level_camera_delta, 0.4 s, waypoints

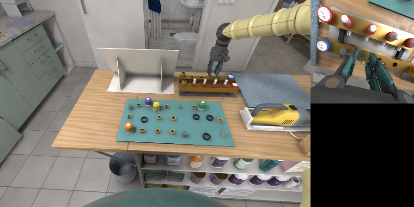R 351 521 776, 0 100 0, -100 0 4, 30. Base. Camera 622, 0 72 70, 100 0 0

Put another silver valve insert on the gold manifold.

R475460456500500500510 B500500500
